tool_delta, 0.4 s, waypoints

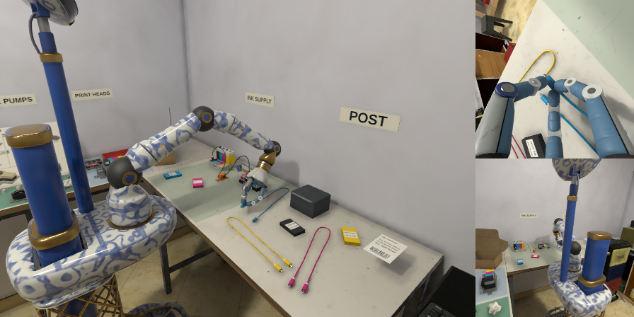R 32 553 956, -45 71 -53, 47 70 54, 10, tips 0 -21 147, 8 3 144, -9 4 144. Base. Camera 602, 0 36 93, 100 0 0

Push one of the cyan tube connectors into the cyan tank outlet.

R562509471500536535490t500500500i486499493m514499493 B500500500
